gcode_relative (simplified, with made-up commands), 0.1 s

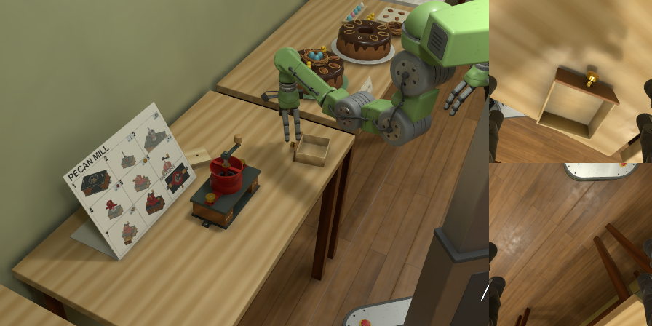R 342 -186 1082, 0 0 -100, 0 100 0, 126, tips 18 -74 147, 18 74 147, -18 74 147, -18 -74 147. L 522 365 968, -1 -9 -100, 99 -15 0, 126, tips 18 74 147, 18 -74 147, -18 -74 147, -18 74 147. Base. Camera -929 876 2078, 74 -18 -64, -23 -97 1

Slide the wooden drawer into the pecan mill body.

T2 G91 G1 X7.2 Y-10.7 Z-12.0 A-0.3 B-0.1 C-6.0 S126.1
